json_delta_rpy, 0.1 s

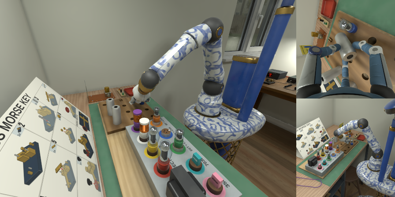R 490 -121 98, -3 -73 -68, 4 68 -73, 38, tips 0 -23 144, 26 13 146, -26 14 145. Base. Camera 704 531 434, -36 -83 -44, -92 39 1

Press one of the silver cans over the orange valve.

{"arm": {"position": {"x": 1.3, "y": 6.0, "z": 14.5}, "rotation": {"roll": 4.4, "pitch": -1.6, "yaw": -1.4}, "grip": 0.16, "index": {"index_x": -1.4, "index_y": 0.6, "index_z": -0.6}, "middle": {"middle_x": 0.9, "middle_y": 0.7, "middle_z": 0.3}}}
